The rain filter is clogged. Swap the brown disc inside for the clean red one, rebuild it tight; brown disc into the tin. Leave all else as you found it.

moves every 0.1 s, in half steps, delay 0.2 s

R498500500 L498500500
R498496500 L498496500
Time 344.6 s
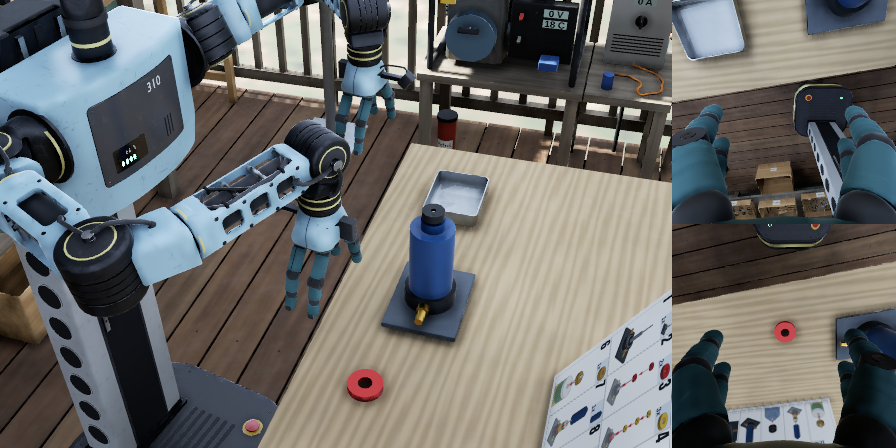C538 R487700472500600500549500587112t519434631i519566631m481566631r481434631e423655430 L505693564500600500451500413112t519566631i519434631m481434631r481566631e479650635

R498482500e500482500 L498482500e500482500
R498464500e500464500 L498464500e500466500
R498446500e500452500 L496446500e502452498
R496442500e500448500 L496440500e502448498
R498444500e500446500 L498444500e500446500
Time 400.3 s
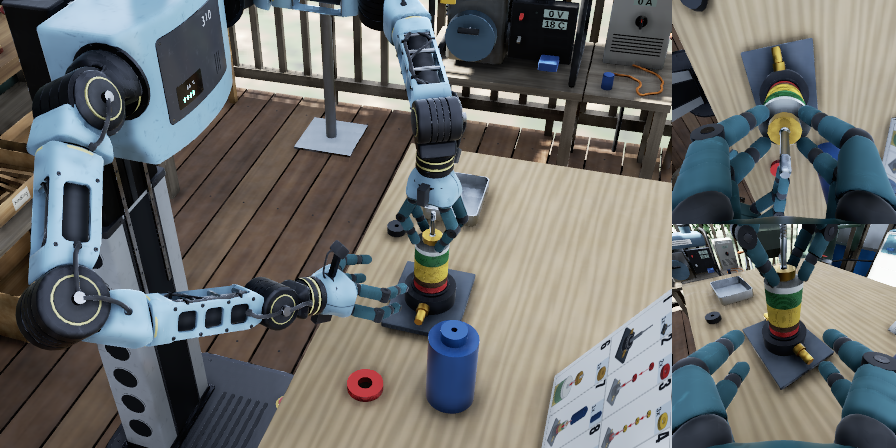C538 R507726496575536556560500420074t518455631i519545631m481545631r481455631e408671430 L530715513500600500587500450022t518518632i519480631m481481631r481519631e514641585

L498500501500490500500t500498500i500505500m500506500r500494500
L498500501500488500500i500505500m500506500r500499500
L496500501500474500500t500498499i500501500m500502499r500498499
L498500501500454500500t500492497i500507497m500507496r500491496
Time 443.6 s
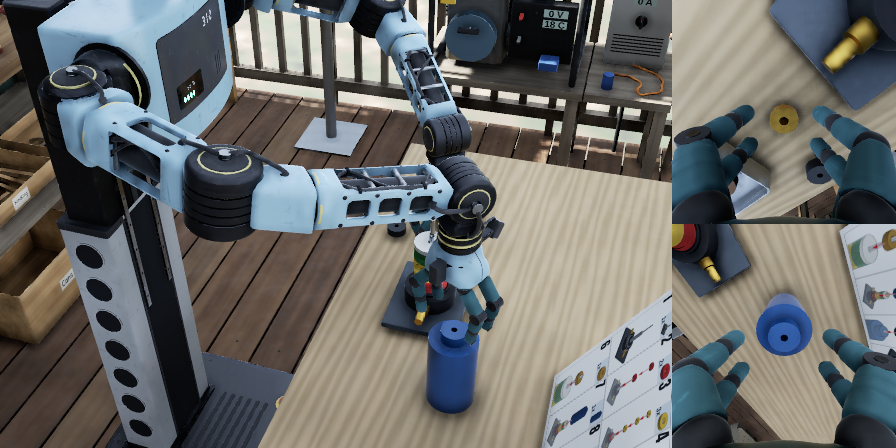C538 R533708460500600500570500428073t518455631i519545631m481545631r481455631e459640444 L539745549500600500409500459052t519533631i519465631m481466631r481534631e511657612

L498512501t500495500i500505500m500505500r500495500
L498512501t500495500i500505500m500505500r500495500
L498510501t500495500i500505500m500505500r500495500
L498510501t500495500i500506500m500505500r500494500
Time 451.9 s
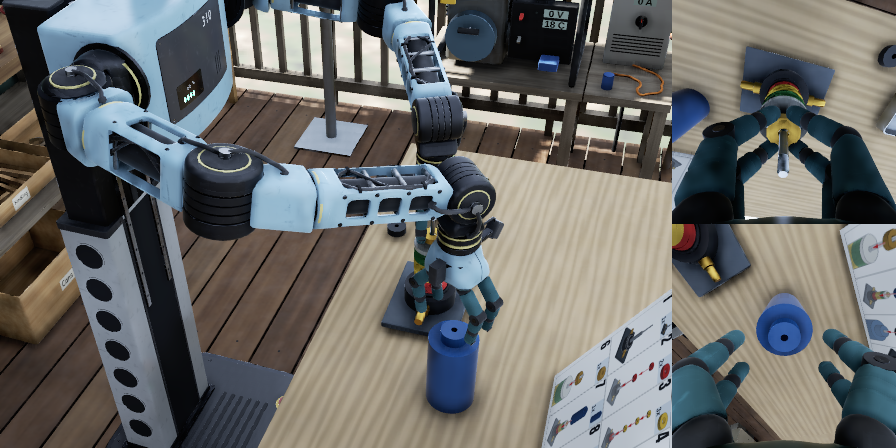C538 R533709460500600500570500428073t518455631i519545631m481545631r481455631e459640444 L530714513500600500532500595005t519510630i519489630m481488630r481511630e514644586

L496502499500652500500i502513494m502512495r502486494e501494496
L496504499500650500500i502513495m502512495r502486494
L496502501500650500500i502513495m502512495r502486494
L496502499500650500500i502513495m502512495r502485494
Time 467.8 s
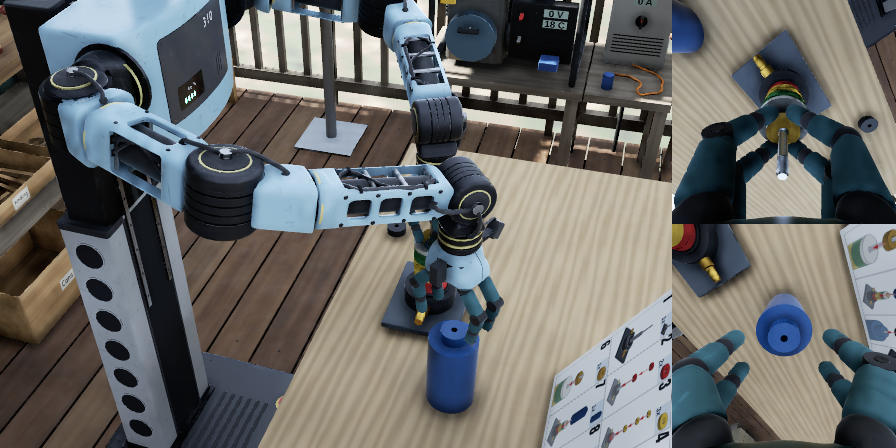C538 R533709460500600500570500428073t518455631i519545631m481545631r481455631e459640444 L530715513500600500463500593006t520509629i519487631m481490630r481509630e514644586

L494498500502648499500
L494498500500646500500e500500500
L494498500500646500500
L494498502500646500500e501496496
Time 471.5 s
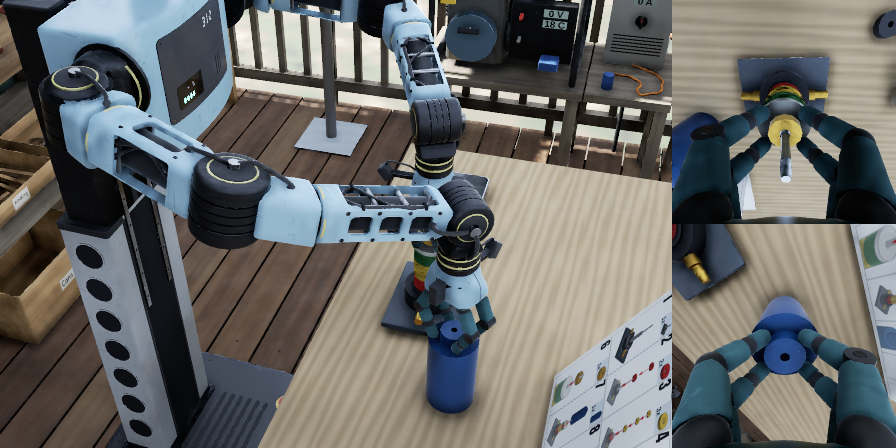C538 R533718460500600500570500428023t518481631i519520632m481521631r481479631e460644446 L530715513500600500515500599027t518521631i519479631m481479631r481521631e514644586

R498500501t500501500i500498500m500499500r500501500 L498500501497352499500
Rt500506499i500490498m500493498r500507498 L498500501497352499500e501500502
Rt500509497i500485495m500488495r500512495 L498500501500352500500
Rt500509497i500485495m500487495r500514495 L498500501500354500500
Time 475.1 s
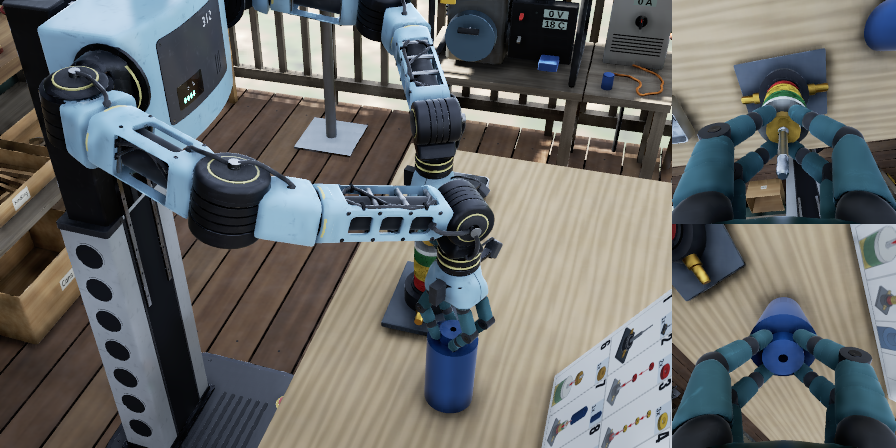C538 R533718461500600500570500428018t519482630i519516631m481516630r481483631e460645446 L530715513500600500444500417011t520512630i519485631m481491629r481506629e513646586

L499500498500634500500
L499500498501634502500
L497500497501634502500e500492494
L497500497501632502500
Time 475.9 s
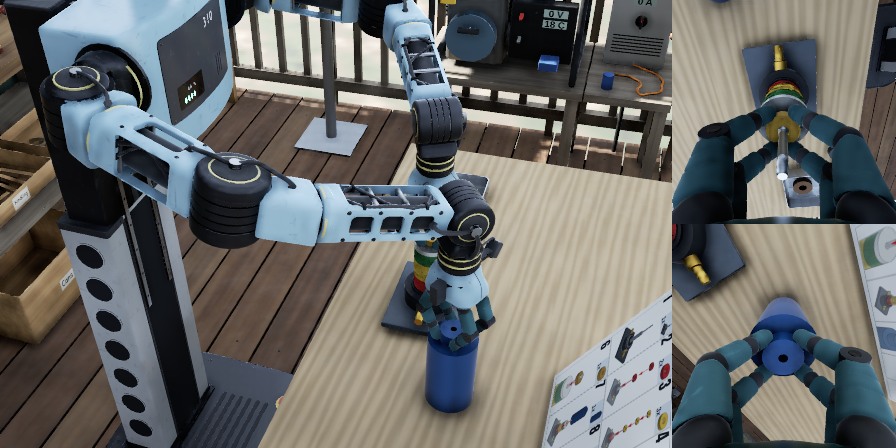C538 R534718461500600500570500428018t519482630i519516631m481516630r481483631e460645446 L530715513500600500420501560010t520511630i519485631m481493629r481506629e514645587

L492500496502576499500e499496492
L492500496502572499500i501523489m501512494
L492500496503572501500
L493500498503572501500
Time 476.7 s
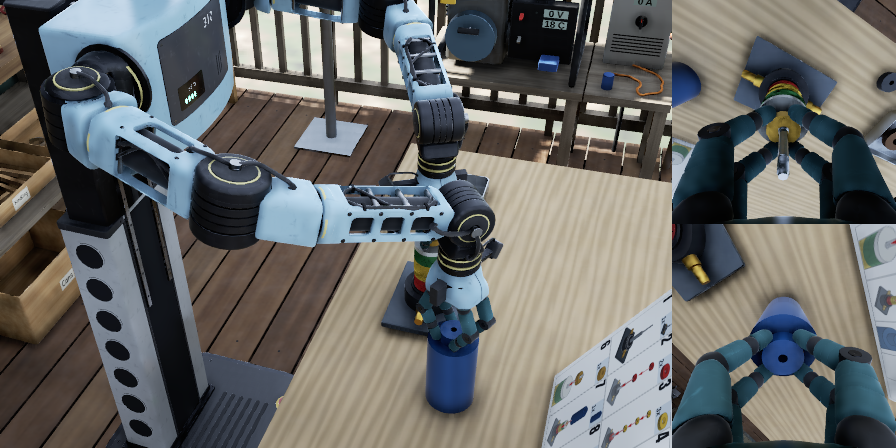C538 R534718460500600500570500428018t519482630i519516630m481516630r481483631e460644446 L531715513500600499497501600010t520511630i519485631m481494629r481507629e514645586

L491500499502530499500
L491500499502526499500i501523489m501510495r501486493
L491500499500524500500i501523489m501510495r501486492
L492500501500526500500i501523489m501510495r501486492
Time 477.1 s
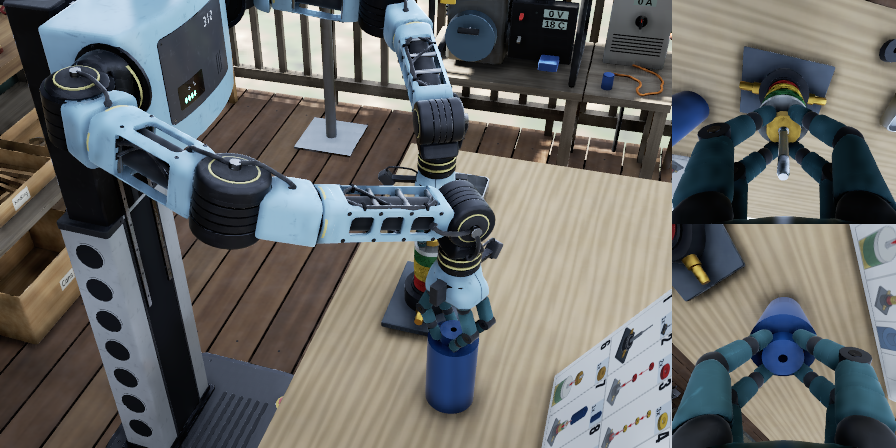C538 R534718460500600500570500428018t519482630i519516630m481516630r481483631e460644446 L531715513500600500516500599010t520511630i519485631m481494629r481507629e514644586

L490500501500526500500i501523489m501510495r501485492
L490500501502526499500i501523489m502509496r501485493
L490500501502524499500i502523489m502509496r502485493
L492500501500524500500i502523489m502509496r502485493
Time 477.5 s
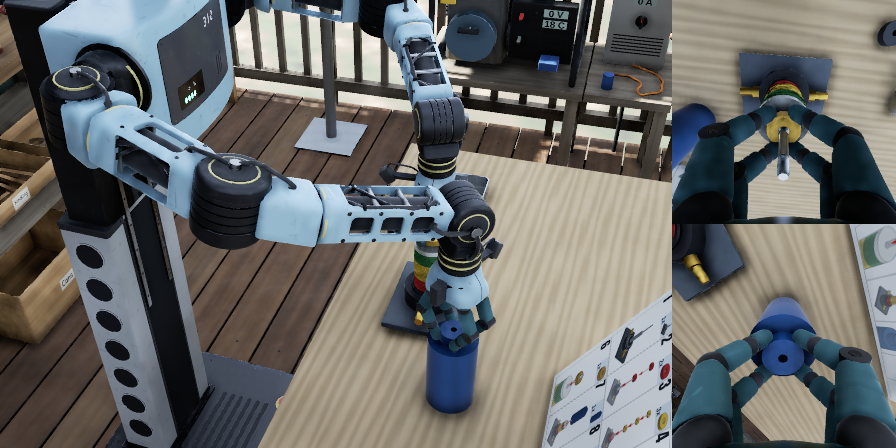C538 R534718460500600500570500428018t519482630i519516630m481516630r481483631e460644446 L531715513500600500531500595010t520511630i519485631m481494629r481507629e514644586

L492500501500524500500i502523488m502509495r502485492
L490500501500528500500i502523488m502509495r502485492
L490500501500542500500i502524488m502509495r502485492
L490500501500556500500i502523488m502509495r502485492
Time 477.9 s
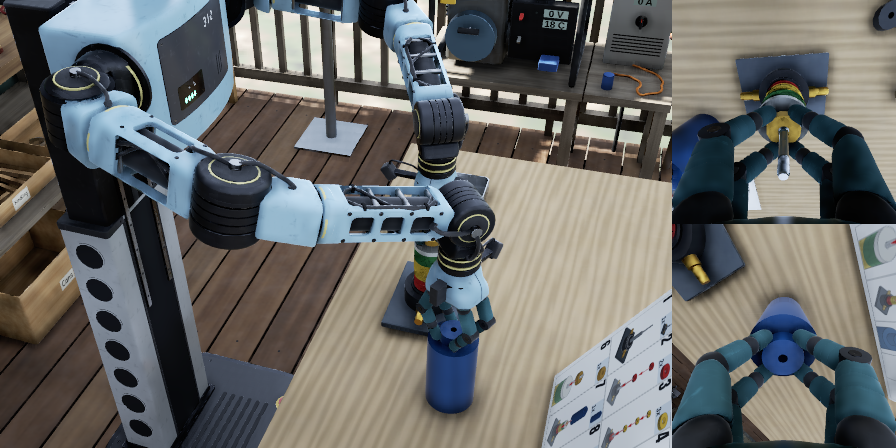C538 R534718460500600500570500428018t519482630i519516630m481516630r481483631e460644446 L531715513500600500544500590010t520511630i519485630m481495629r481507629e514644586

L492500503502566499500i502523489m502508496r502485493e500496494
L492500503502570499500i502523488m502508496r502485492e500496494
L492500503502572499500i502523488m502508496r502485492e499496498
L492500503500572500500t497487494i502523488m502508496r502485492e500496500
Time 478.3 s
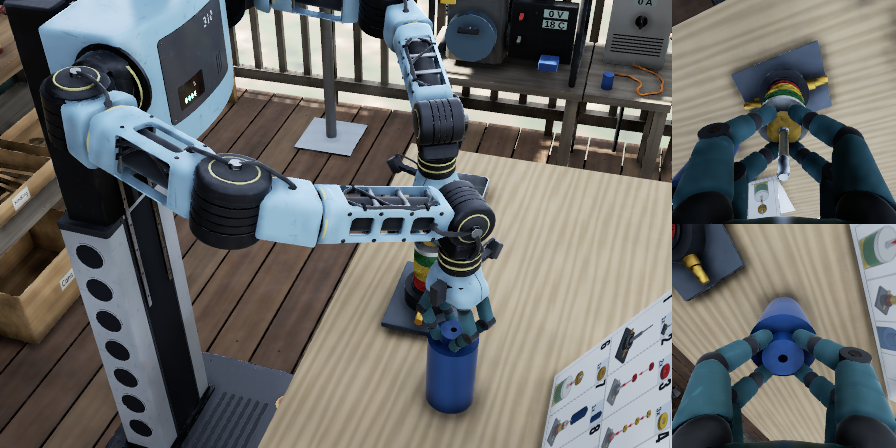C538 R534718460500600500570500428018t519482630i519516630m481516630r481483631e460644446 L531715512500600500572500570010t520511630i519485630m481495629r481507630e514644586

L492500503500572500500t498488494i500522490m500513492r500483490
L493500505500568500500
L495500504500556500500
L496498506500542500500
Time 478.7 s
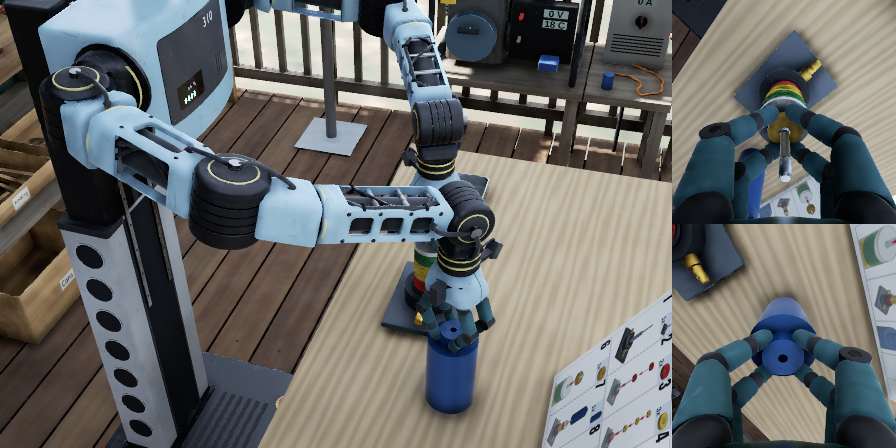C538 R533718460500600500570500428018t519482630i519516630m481516630r481483631e460644446 L530715512500600500594500535004t522508628i519488629m481498627r481507629e514644585

L499500503500492500500
Lt496493497i500520491m500505497
hold
Ri501486495m501491497r501513495
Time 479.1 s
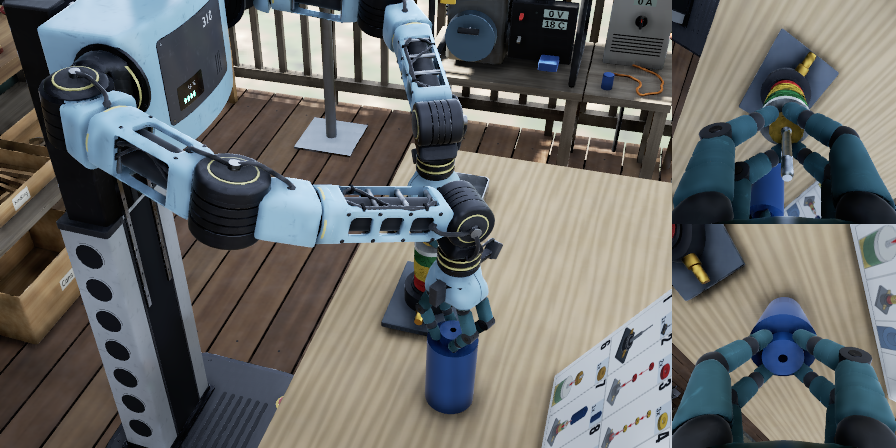C538 R533718460500600500570500428018t519482630i519516630m481516630r481483631e460644446 L530715512499600499595501530003t523507628i519488630m481501625r481507629e514644585

hold
L499500504502502499500t497493496i500518491m500505497r500485492
L499500504501506497500t497500499i500509496m500495502r500495497
L499500504501510497500t497514502i500491501m500478506r500513502
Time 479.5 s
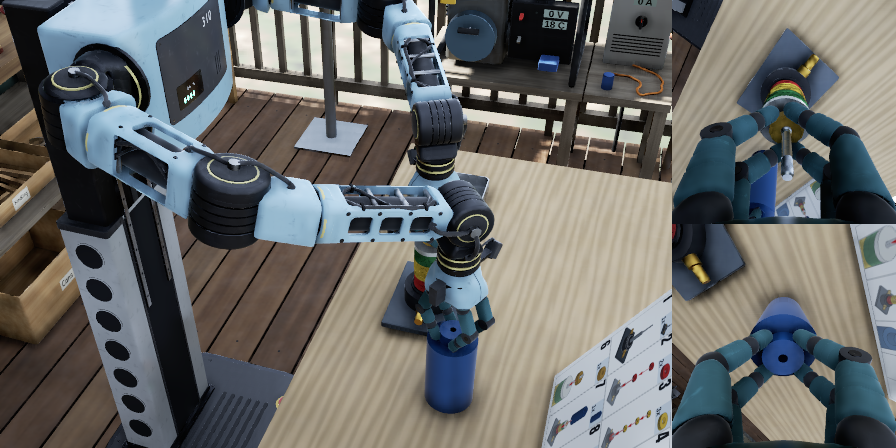C538 R533718460500600500570500428018t519482630i519516631m481516631r481483631e460644446 L530715512499600499595501532003t523507629i519488630m481501625r481507629e514644585

L497500503502510499500t496525502i500481501m500467506r500525502
R499494503 L497496503502510499500t496526502i500479501m500464506r500527502
R496478501 L491482503i500483500m500462505r500518501
R497452503 L497454503t499505500i500492500m500483501r500507500
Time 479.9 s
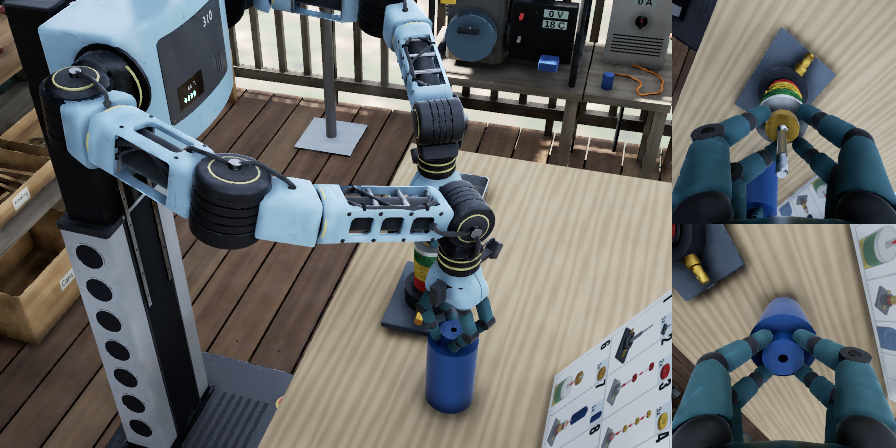C538 R534718460500600500570500428018t519482630i519516631m481516631r481483631e460644446 L530715512500600500596500527040t519529631i519473631m481479630r481526631e514644585

R498418507i501486494m501490496r501512495 L499418504500502500500i500498500m500497500e505458509
R496392514i501486494m501490496r501512495 L498398513500494500500t500499500i500501500m500504500e507448519
R495374527t499509497i501484493m501488496r501514494 L490408544500464500500
R493370541t499510496i501482492m501487495r501516493 L480438577500430500500i500501500
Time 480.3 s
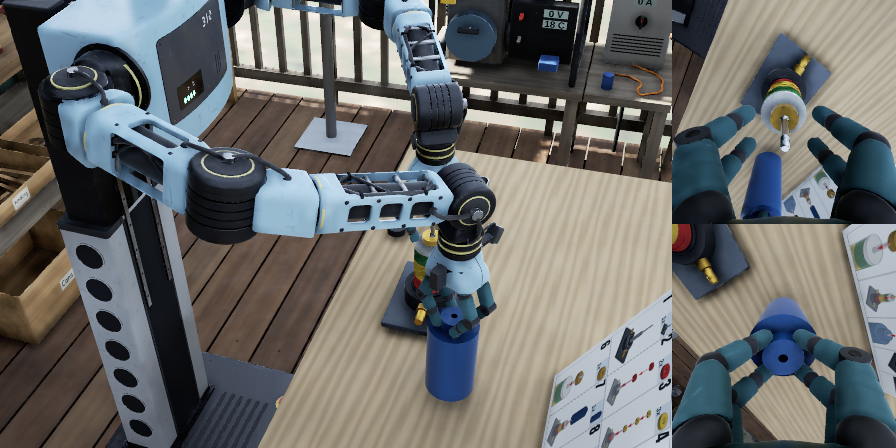C538 R533707461500600500570500428018t519482630i519516630m481516630r481483631e459639444 L530704513501600500597499526052t519534631i519466631m481464631r481533631e514638587

R493370553t500511496i501480491m501485494r501518492 L473470607501400502500
R494374561t500511496i501480491m501485494r501518493 L470492622501386502500
R494378568i501480491m501485494r501518493e514446527 L471508624501378502500i500501500e486494617
R491386577i501480491m501485494r501517493e517444536 L471526618501376502500e484498612
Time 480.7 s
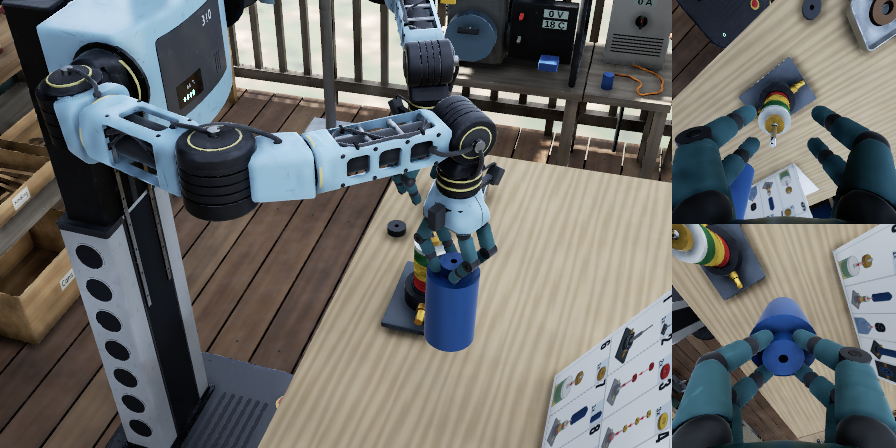C538 R533684469501600500570500428017t519483630i519516630m481515630r481484630e460630445 L527696528501600500573499569051t519534631i519466631m481467631r481533631e515635604

R490402594i501480491m501485494r501518493e522452545 L474552602501374502500e479512592
R487422610e525460553 L477576586501374502500e475528574
R488448623i501480491m501485494r501518493e529472558 L481598572501376502500e479538556
R488472629i501480491m501485494r501518493e530482564 L484610565500376500500e480544545
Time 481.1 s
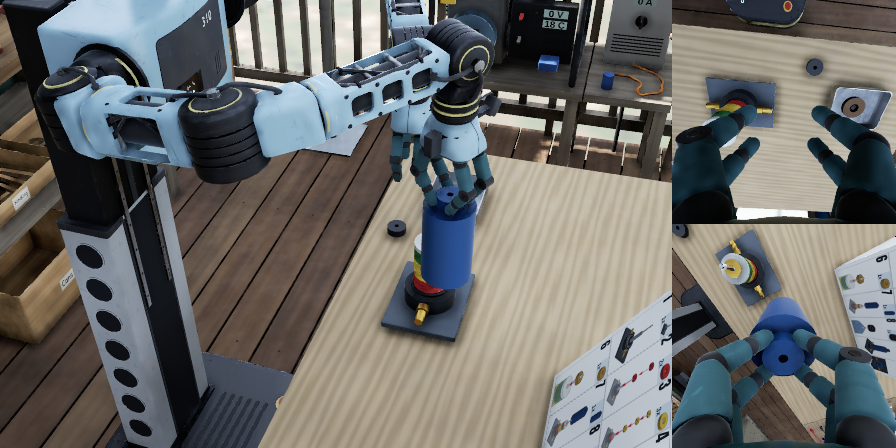C538 R532667484500600500570500428017t519483630i519516630m481515630r481484630e463621452 L523703547501600500507500600051t519534631i519467631m481467631r481533631e512636621

R486494632i501480491m501485494r501518493e531492565 L485616560500376500500e481546538
R487514621i501480491m501485494r501518493e528502562 L484616558500378500500
R488548587i501480491m501485494r501518493e519518538 L485610554499386498500
R492574549i501480491m501485494r501518492e515530518 L487602547499402498500
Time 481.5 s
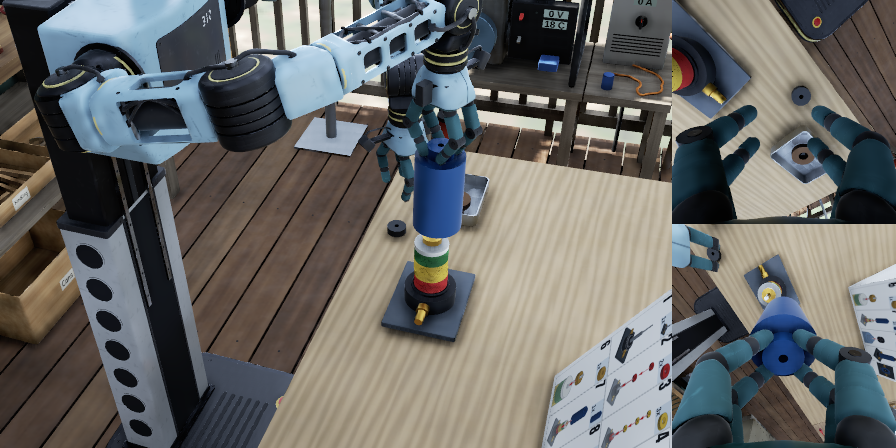C538 R530664506500600500569500428017t519483630i519516630m481515630r481484630e468619463 L521723557500600501438499578051t519534631i519467631m481467631r481533631e509644628

R496578518i501480491m501485494r501518492 L490584531499434498500
R497564503i501480491m501485494r501518493 L493564515
R496538499i501480491m501485494r501517493 L496538506
Ri501480491m501485494r501517493
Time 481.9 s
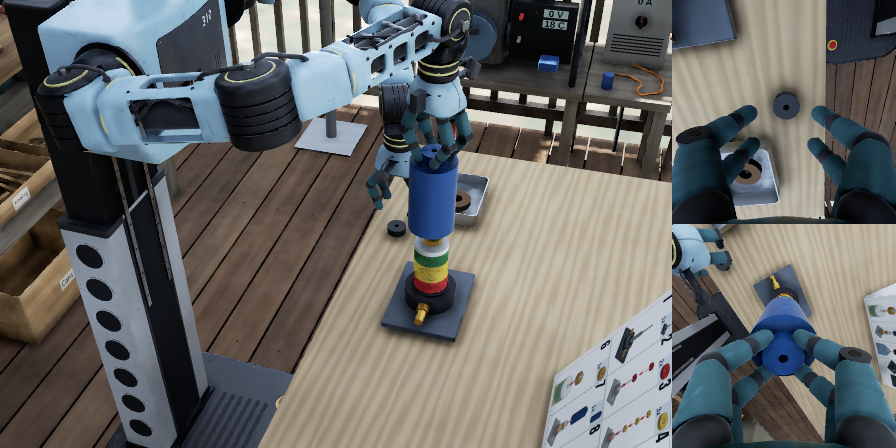C538 R530676513500600500569500428017t519483630i519516630m481515630r481484630e470624465 L519738564500600501410500543051t519534631i519467631m481467631r481533631e506650631

Ri501480491m501485494r501518493 L498504501500500500500
Ri501480491m501485494r501518493
Ri501480491m501485494r501517493
Ri501480491m501485494r501518493
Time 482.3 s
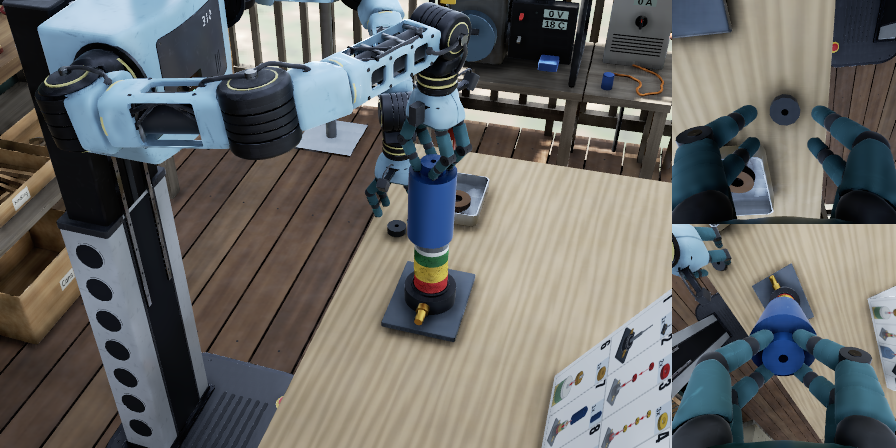C538 R530679513500600500570500428017t519483630i519516630m481515630r481484631e470625464 L519740564500600501409500542051t519534631i519467631m481467631r481533631e506651631

Ri501480491m502485494r501518493
R497500499i501480491m502485494r501518493 L497500499
Ri501480491m502485494r502518493
Ri501480491m502485494r502518493
Ri502480491m502485494r502518493 L497500499
Ri502480490m502485494r502518492
Ri502480490m502485494r502518492
Ri502480491m502485494r502517493 Lt500499500i500501500m500501500r500499500
R500510500t499510497i502481491m502486494r502517493 L497508499t500495500i500505500m500505500r500495500
R503528501i502481492m502486495r502517493 L497520497497500499500
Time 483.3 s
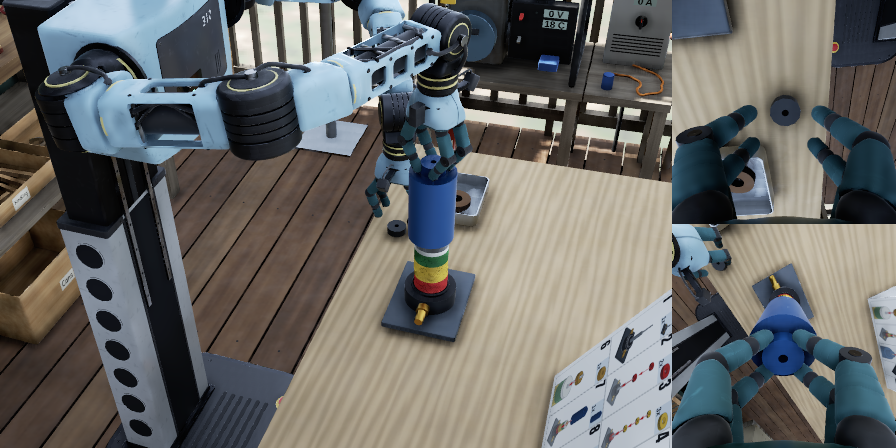C538 R530679512500600500570500428017t519483630i519516630m481515630r481483631e470625464 L519740564500600501409500542051t519534631i519467631m481467631r481533631e506651630

R503550501i502481492m502486495r502516493 L494532496t500495500i500505500m500505500r500495500
R501568502i502482492m502486495r502516494 L496538495t500495500i500505500m500505500r500495500
R498574501i502481492m502486495r502516494 L495538498t500495500i500505500m500505500r500495500
R498572501t500509497i502481492m502486495r502516494 L497536499t500495500i500505500m500505500r500495500
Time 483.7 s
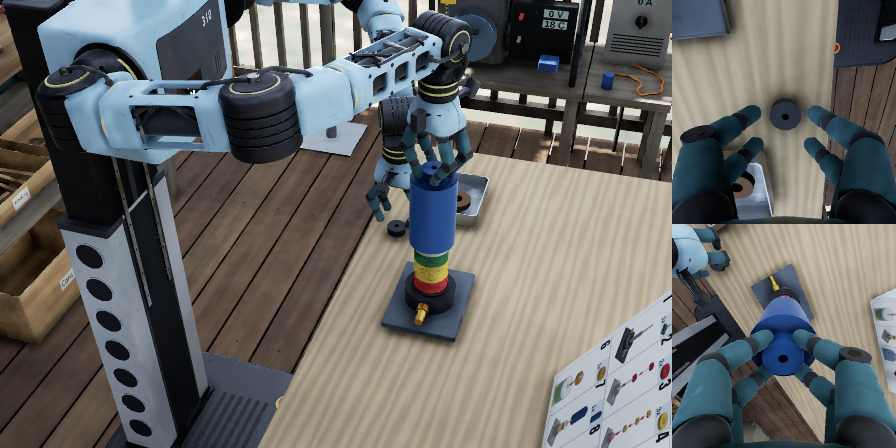C538 R530684513500600500570500428017t518482630i519516630m481515631r481483631e471629465 L519744563500600500409500542040t519528631i519472631m481471631r481528631e506654629

R497560499i502482492m502486495r502516494 L498528501t500495500i500505500m500505500r500495500
R497542499i502482492m502486495r502516494e500516500 L498516501t500495500i500505500m500505500r500495500
R497524499i502482492m502487495r502516493e500506500 Lt500496500i500505500m500505500r500495500
Ri502482492m502487495r502517493e500502500 Lt500496500i500505500m500505500r500495500
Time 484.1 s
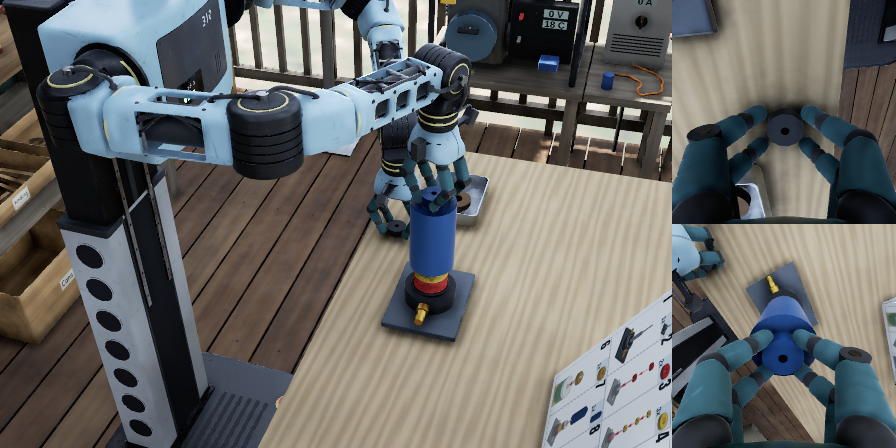C538 R530695513500600500570500428017t519482630i519516630m481515631r481483631e471634465 L519749563500600500409500542030t519523631i519477631m481477631r481523631e506656628

Ri502482492m502487495r502517493 Lt500496500i500505500m500505500r500495500
Ri502482492m502487495r502516493 Lt500496500i500505500m500505500r500495500
R498498501i502482492m502487495r502516493 Lt500499500i500501500m500502500r500498500
Ri502482492m502487495r502516493 Lt500496498i500508497m500508497r500491497
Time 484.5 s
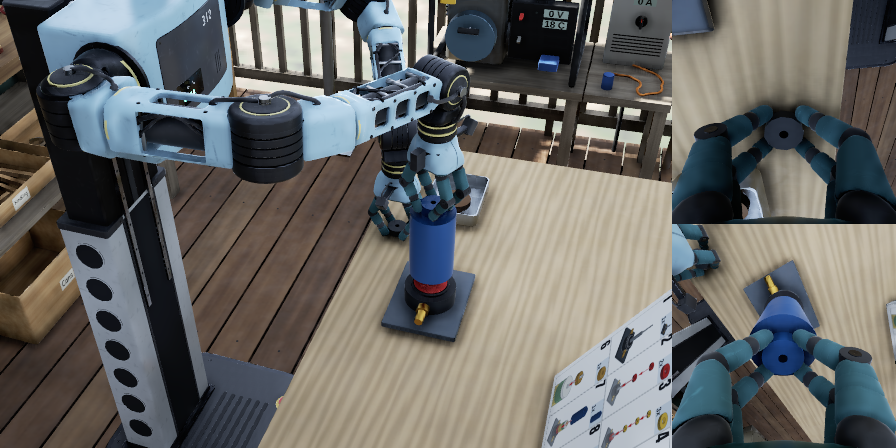C538 R530699513500600500570500428017t519482630i519516630m481515631r481483631e471635465 L519750563500600500409500542019t519517631i519482631m481482631r481518631e506656628

Rt499509497i502482492m502487495r502516494 Lt500491496i500515494m500514494r500485493
Ri502482492m502487495r502516494 Lt500489495i500518492m500517492r500482491
R497508499i502482492m502487495r502516494 Lr500483492
R497522499i502482492m502487495r502516493 Lt499492497m500515494r500484493
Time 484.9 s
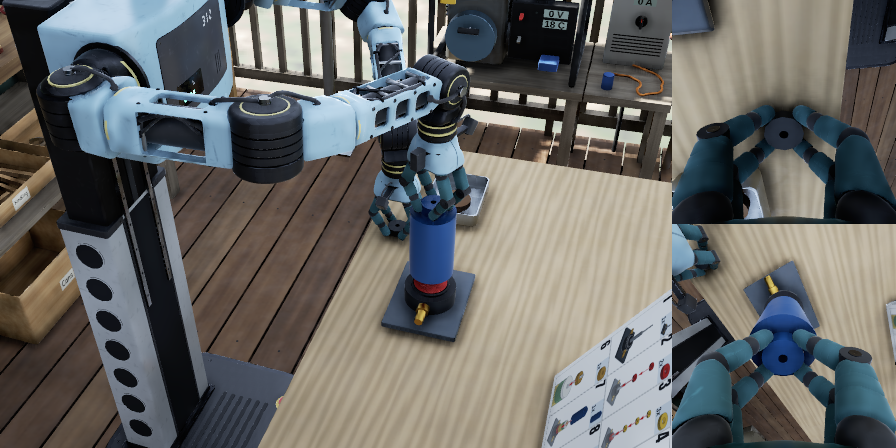C538 R530699513500600500570500428017t519482630i519516630m481515631r481483631e471635465 L519750563500600500409500542014t519515630i519484631m481485630r481515631e506656628

R497534499i502482492m502487495r502516493 Li500515494
R498538501i502482492m502487495r502516493
R498534501i502482492m502487494r502516493
R498526501i502482492m502487494r502516493
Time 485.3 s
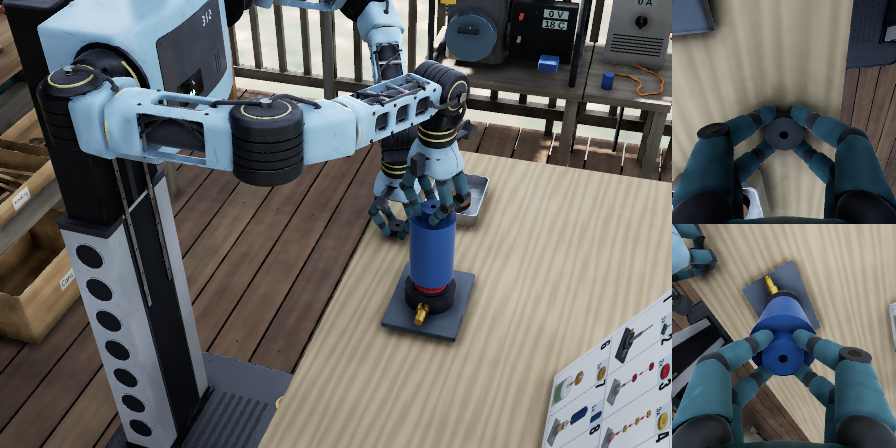C538 R530702513500600500569500428017t519482630i519516630m481515631r481483631e471637465 L519750563500600500409500542013t519514629i519485630m481486630r481515630e506656628

R497516499i502482492m502487495r502516494
R496508499i502482492m502487495r502516494
Ri502482492m502487495r502516493
Ri502482492m502487495r502516493
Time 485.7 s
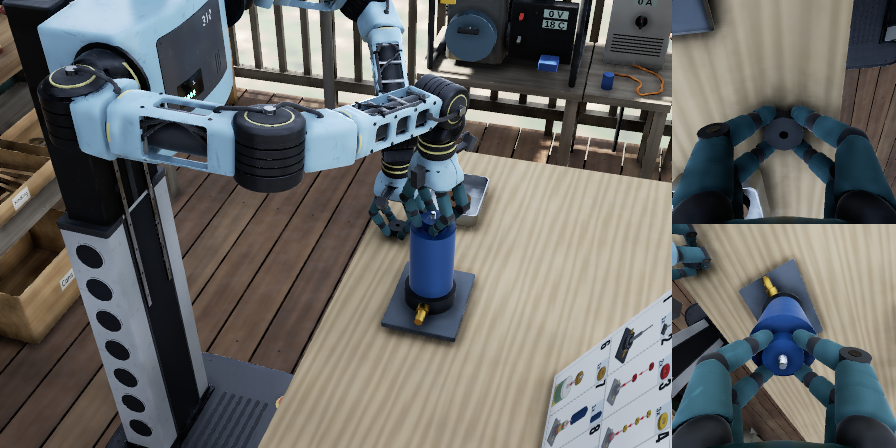C538 R531707513500600500570500428017t518482630i519516630m481515631r481483631e471639465 L519750563500600500409500542013t519514629i519485630m481485630r481515630e506656628

R498500501i502482492m502487495r502516493
Ri502483493m502487495r502515494
R498500501500502500500t500504499i501491497m501494498r501507498
R497500499500506500500t500499500i500501500m500501500r500499500
R497500499500510500500t500498500i500502500m500502500r500498500
R497500499500512500500t500496500i500504500m500504500r500496500
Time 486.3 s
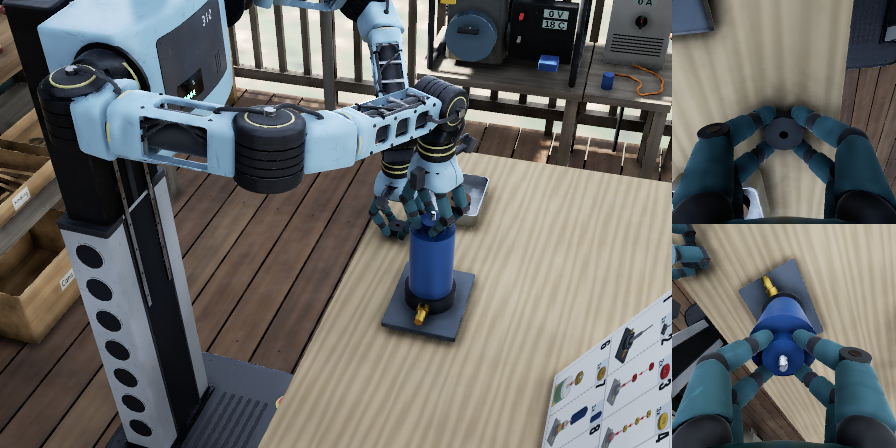C538 R530707513500600500569500428018t519482631i519516631m481516631r481483631e471639466 L519750563500600500409501542013t519514629i519485630m481485630r481515630e506656628

R498490501t500488500i500512500m500514500r500488500 L497488499
R498474501t500478500i500523500m500524500r500478500e499480498 L497468499
R494448494t500485500i500518500m500518500r500483500 L500434494500490500500
R488424483t500493500i500510500m500510500r500490500 L502404482500474500500
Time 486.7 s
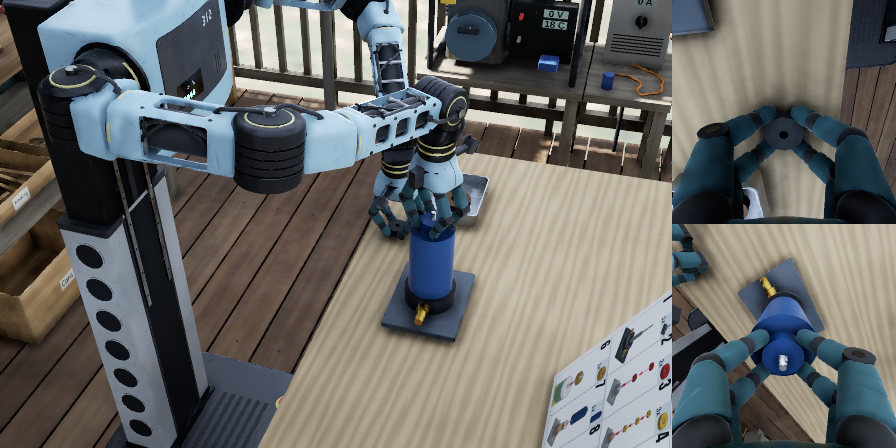C538 R531706513500600500565500424035t519473631i519524631m481524631r481475631e471638465 L519749563500600500409501542013t519514629i519485630m481485630r481515630e506655628

R472426457r500497500 L505382466500450500500e511458501
R457450426 L510374450501430502500e518462483
R444476401 L513374440501414502500t499493498i500516493e523462469
R438490388 L513374434501408502500e525464457
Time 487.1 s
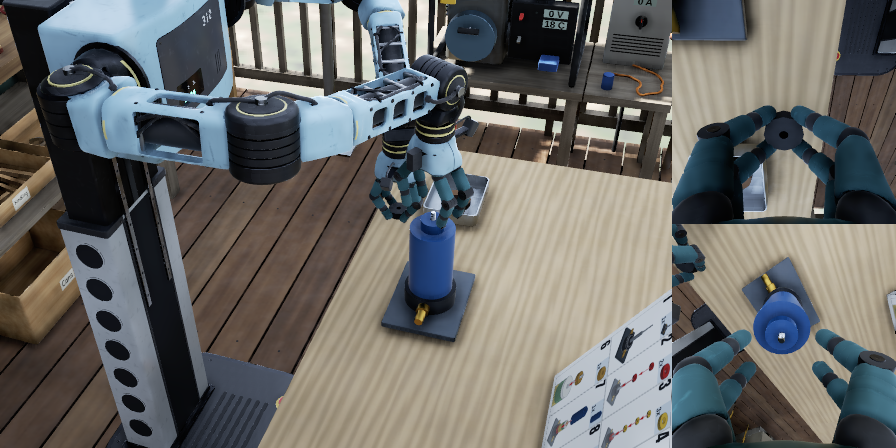C538 R528695509500600500565500424060t519462631i519538631m481538631r481462631e468632458 L520733559501600499403501525012t519513629i519485630m481486630r481515630e507649629

R435492385 L513374434500404500500
R434492388 L513374432500404500500
R434492388e417492419 L516386423500400500500
R434494388e411492425 L519400409501396502500
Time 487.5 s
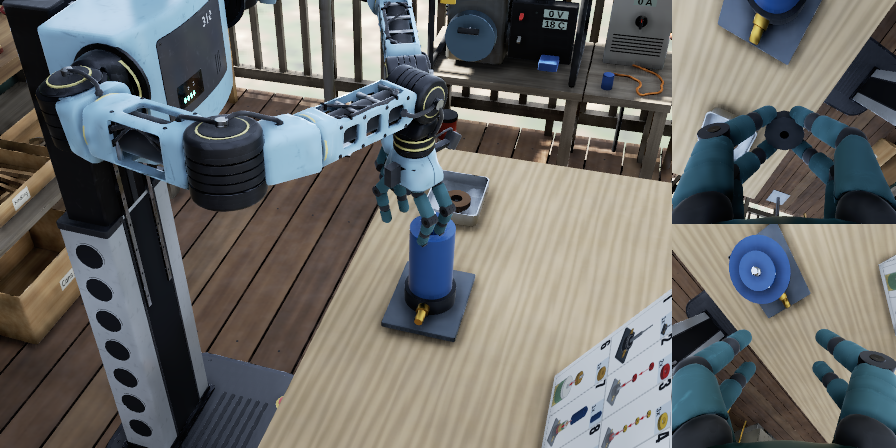C538 R518693490501600500565500424060t519462631i519538631m481538631r481462631e456631441 L522711549500600500404500471012t519513630i519485630m481487630r481515630e511643622

R436494389 L525426390500396500500
R437494391 L529454376500398500500
R446496406 L527480376499408498500
R459498430 L523494388499420498500e498496384
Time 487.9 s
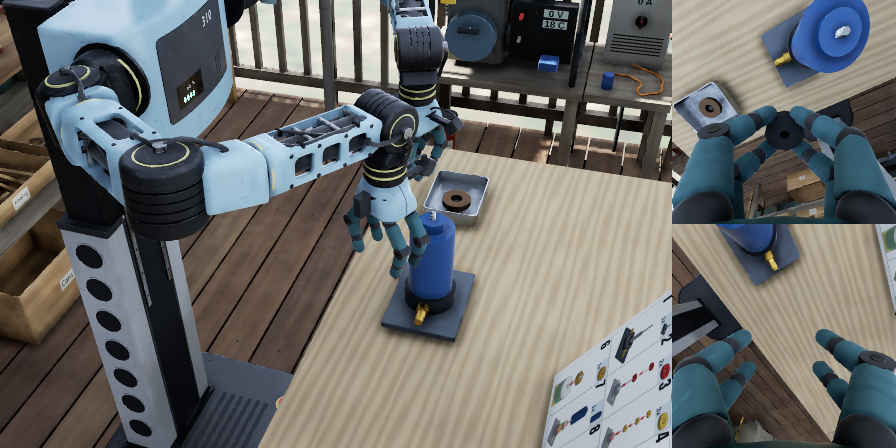C538 R507691471501600501565500424060t519462631i519538631m481538631r481462631e440630429 L526695532500600500438500421012t519513630i519485630m481487630r481515630e515639605

R473498459 L516510418499442498500e493498413
R485500482 L511524454497466499500
L506526481
R498500501 L501518496497496497500
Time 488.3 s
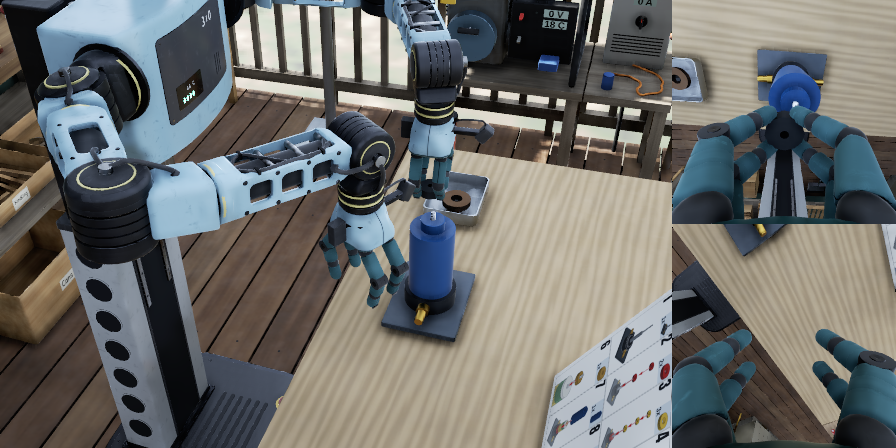C538 R500691460500600501565500424060t519462631i519538631m481538631r481462631e432631425 L529694515499600501476501403012t519513630i519485630m481487630r481515630e515638590

Lm500512495
hold
hold
R498500501
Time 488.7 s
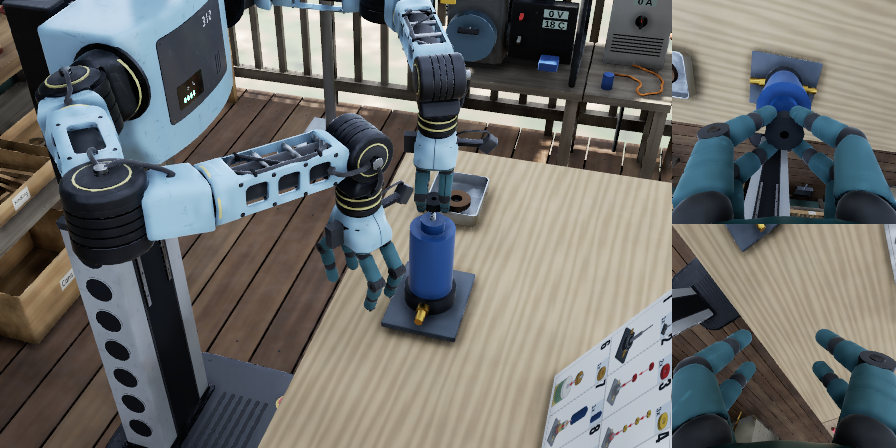C538 R500691459500600500565500424060t519462631i519538631m481538631r481462631e432631425 L530697513500600500482500402011t519513629i519485630m481487630r481515630e514639588

hold
R499500503 L499502503
L499502504
hold
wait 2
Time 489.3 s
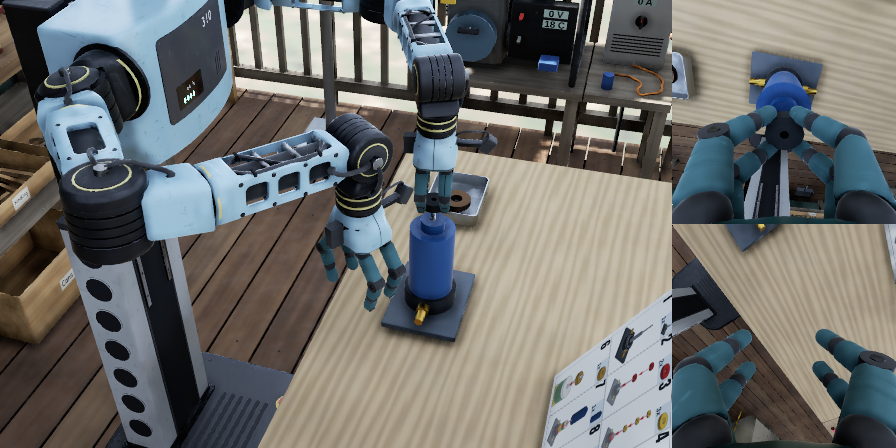C538 R500691459500600500565500424060t519462631i519538631m481538631r481462631e432631425 L530697513501600500482500402011t519513629i519485630m481488630r481515630e514639588

hold
L498506501
L497514499
L496518501
L496516501
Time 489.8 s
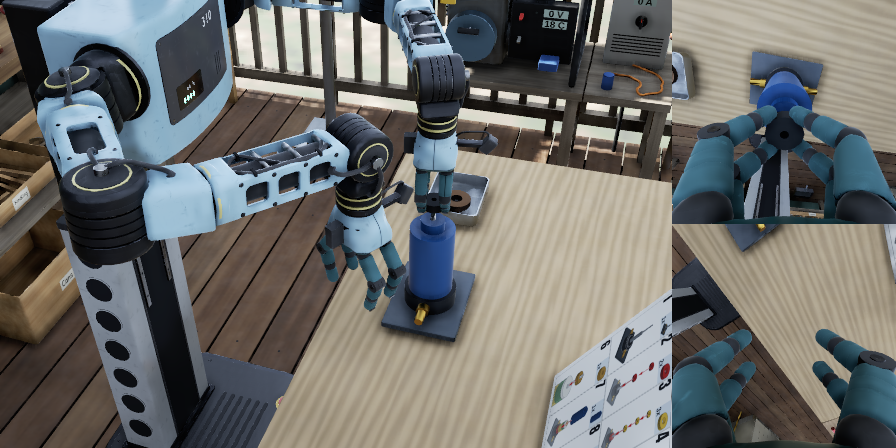C538 R500691459500600500565500424060t519462631i519538631m481538631r481462631e432631425 L530698513500600500482500402011t519513629i519485630m481488629r481515630e514640588

L499510503
hold
hold
L498500501
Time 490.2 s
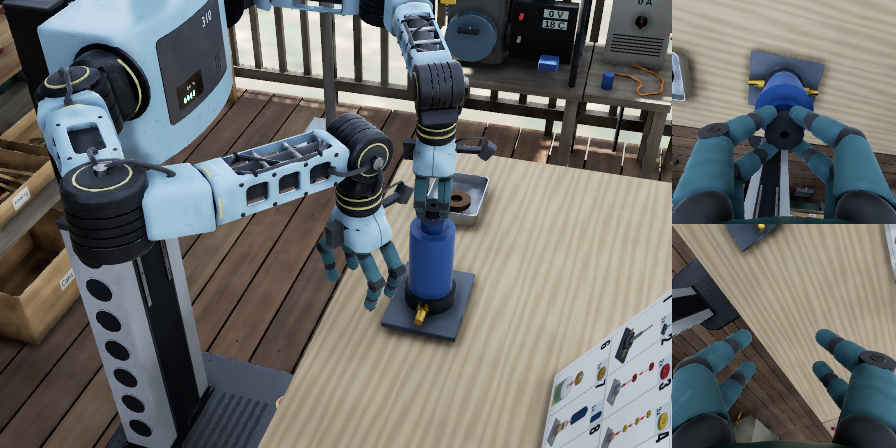C538 R500691459500600500565500424060t519462631i519538631m481538631r481462631e432631425 L530700513500600500482500402011t519513629i519485630m481488629r481515630e514641588

Lt500495498m500510496
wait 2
L498508501
L498514501500504500500
L499514503500522500500
L499508503500546500500
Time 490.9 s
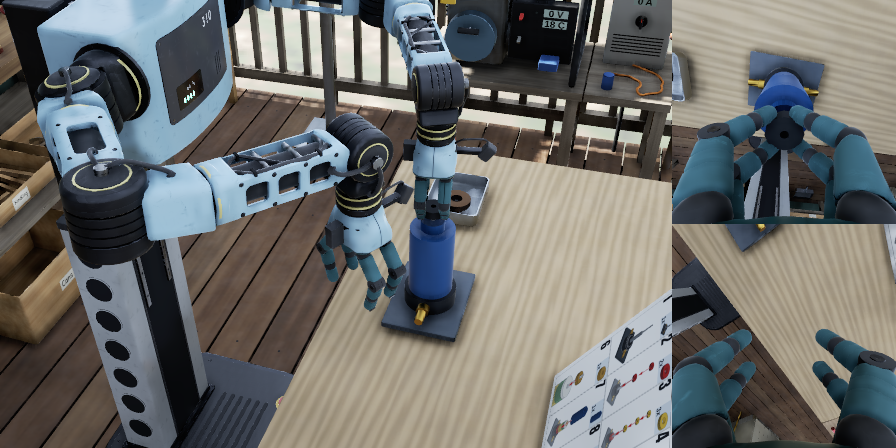C538 R500691459500600500565500424060t519462631i519538631m481538631r481462631e432631425 L530701513500600500482500402011t519513629i519485630m481488629r481515630e514642588

L498502501500582500500
L498502501500614500500e500496500
L498502501500636500500
L498502501500646500500
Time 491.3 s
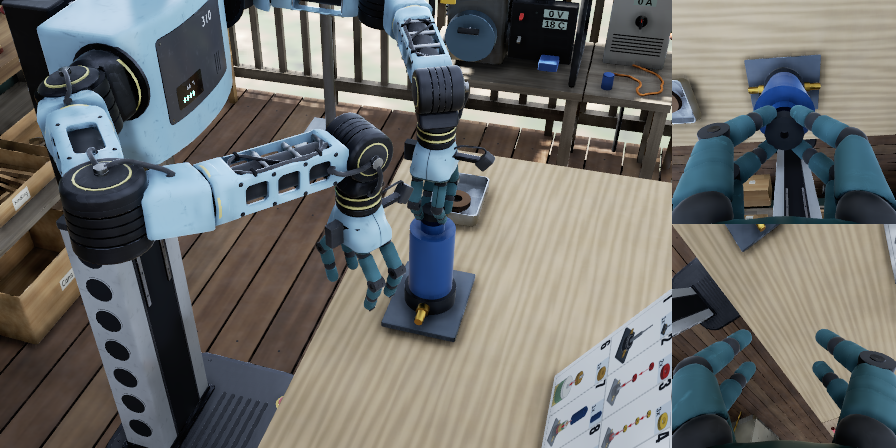C538 R500691459500600500565500424060t519462631i519538631m481538631r481462631e432631425 L530702513500600500444500417012t520514630i519485630m481487630r481515630e514642588

L498504501502650499500e499496498
L498504501502650499500
L498502501500650500500
L498502501500650500500e500498500
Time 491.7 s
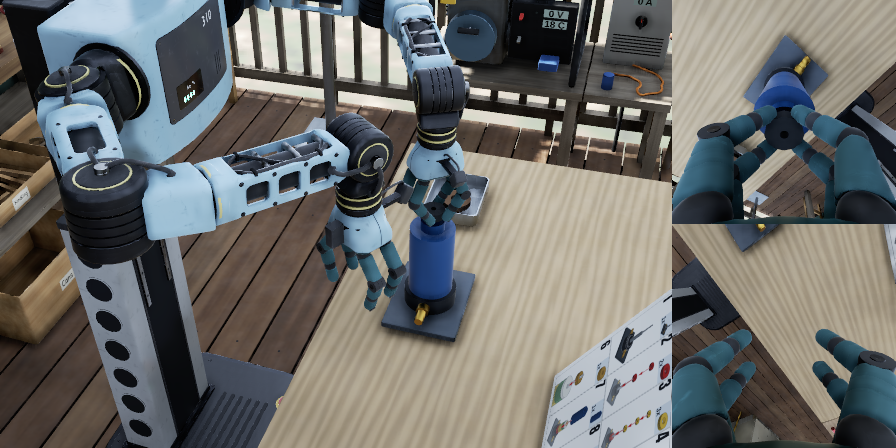C538 R500691459500600500565500424060t519462631i519538631m481538631r481462631e432631425 L530702513500600500402500479013t520514630i519485630m481486630r481515630e514641588

L498502501500650500500
L498502501500650500500
L498504501500650500500e500498500
L498504501500650500500
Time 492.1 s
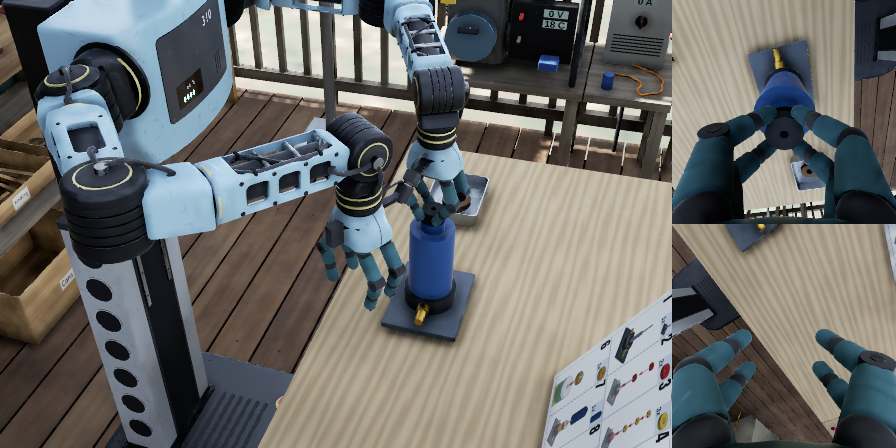C538 R500691459500600500565500424060t519462631i519538631m481538631r481462631e432630425 L530702513500600500430500572013t520514630i519485630m481486630r481515630e514641587

L496502501502650499500
L499502503502650499500e500494500
L499502503502650499500
L499502503500650500500
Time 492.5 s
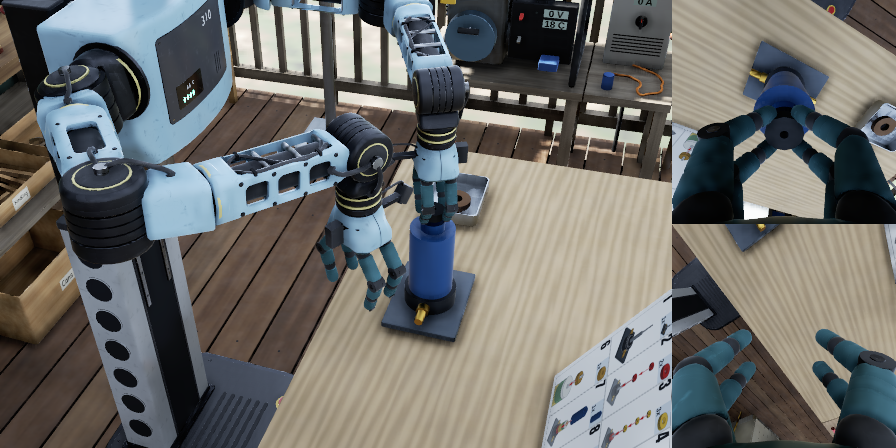C538 R500691459500600500565500424060t519462631i519538631m481538631r481462631e432631425 L530702513500600500512500599013t520514630i519485630m481486630r481515630e514640587

L499504503500648500500i501516493m501513495r501484493
L499504503500648500500e500494500
L499504503502650499500
L499502503501650497500
